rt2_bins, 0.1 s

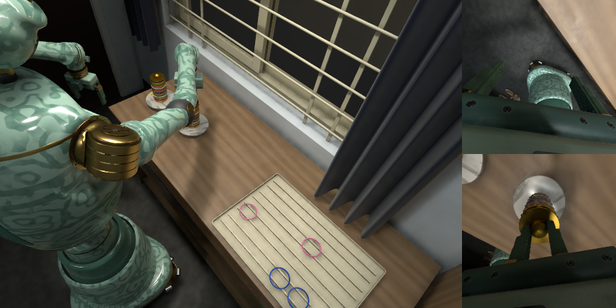R 610 -91 171, 0 0 -100, 45 -90 0, 27. L 423 280 165, 1 0 -100, 17 -98 0, 110. Base. Camera -182 -610 980, 58 23 -78, 42 -90 5

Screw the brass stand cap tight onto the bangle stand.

0 128 128 128 128 128 89 205 128 128 128 128 128 128 0 128 128 128
